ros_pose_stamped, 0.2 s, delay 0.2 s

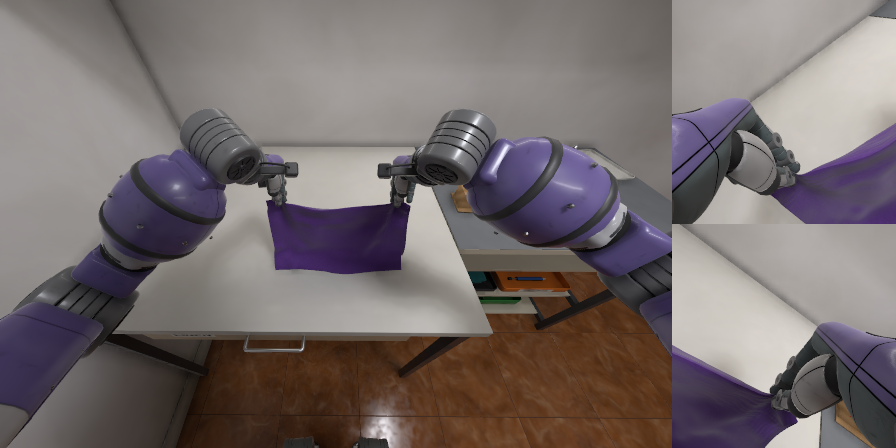R 527 -134 991, 6 -1 -100, 100 -1 6, 0, tips 14 40 125, 22 49 125, 4 49 125, -13 47 122. L 531 127 991, 6 0 -100, -100 1 -6, 0, tips 13 -39 125, 24 -47 125, 6 -50 125, -10 -43 55. Base. Head 0 49. Camera 158 0 1327, 66 0 -75, 0 -100 0
right_pose: {position: {x: 0.5266, y: -0.1339, z: 0.9915}, orientation: {x: 0.712, y: 0.702, z: 0.018, w: 0.022}}
right_gripper: {position: 0.0000}
right_thumb: {thumb_x: 0.0144, thumb_y: 0.0395, thumb_z: 0.1247}
right_index: {index_x: 0.0217, index_y: 0.0491, index_z: 0.1253}
right_middle: {middle_x: 0.0044, middle_y: 0.0494, middle_z: 0.1255}
right_ring: {ring_x: -0.0129, ring_y: 0.0467, ring_z: 0.1220}
left_pose: {position: {x: 0.5308, y: 0.1268, z: 0.9910}, orientation: {x: -0.705, y: 0.709, z: -0.021, w: 0.020}}
left_gripper: {position: 0.0000}
left_thumb: {thumb_x: 0.0135, thumb_y: -0.0390, thumb_z: 0.1246}
left_index: {index_x: 0.0237, index_y: -0.0473, index_z: 0.1248}
left_middle: {middle_x: 0.0062, middle_y: -0.0497, middle_z: 0.1254}
left_ring: {ring_x: -0.0100, ring_y: -0.0435, ring_z: 0.0553}
base: {forward: 0.0000, left: 0.0000, turn_left: 0.000}
head: {pan: 0.001, tilt: 0.850}

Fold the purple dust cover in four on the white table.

right_pose: {position: {x: 0.5677, y: -0.1339, z: 1.0267}, orientation: {x: 0.711, y: 0.702, z: 0.026, w: 0.030}}
right_thumb: {thumb_x: 0.0224, thumb_y: 0.0865, thumb_z: 0.0957}
right_index: {index_x: 0.0178, index_y: 0.0209, index_z: 0.1094}
right_middle: {middle_x: 0.0049, middle_y: 0.0356, middle_z: 0.1175}
right_ring: {ring_x: -0.0129, ring_y: 0.0475, ring_z: 0.1220}
left_pose: {position: {x: 0.5707, y: 0.1266, z: 1.0269}, orientation: {x: -0.704, y: 0.709, z: -0.029, w: 0.028}}
left_thumb: {thumb_x: 0.0215, thumb_y: -0.0858, thumb_z: 0.0956}
left_index: {index_x: 0.0153, index_y: -0.0248, index_z: 0.1123}
left_middle: {middle_x: 0.0035, middle_y: -0.0269, middle_z: 0.1103}
left_ring: {ring_x: -0.0099, ring_y: -0.0436, ring_z: 0.0553}
base: {forward: 0.0001, left: 0.0002, turn_left: 0.000}
